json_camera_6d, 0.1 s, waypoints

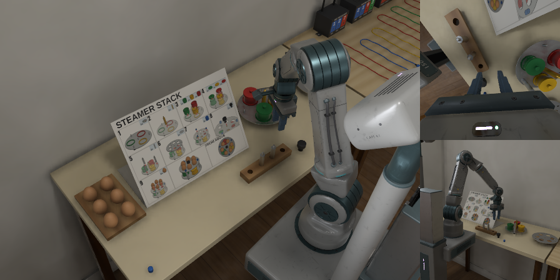R 227 -58 1462, 0 66 75, -33 -71 62, 34. Base. Camera 1187, 0 -66 -75
{"arm": {"position": [0.227, -0.058, 1.462], "rotation": [-0.945, 0.249, -0.212, -0.327, -0.712, 0.621], "gripper": 0.034}, "base": [0.000, 0.000, 0.000]}

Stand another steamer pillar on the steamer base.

{"arm": {"position": [0.211, -0.004, 1.435], "rotation": [-0.946, 0.247, -0.210, -0.324, -0.709, 0.626], "gripper": 0.034}, "base": [0.000, 0.000, 0.000]}
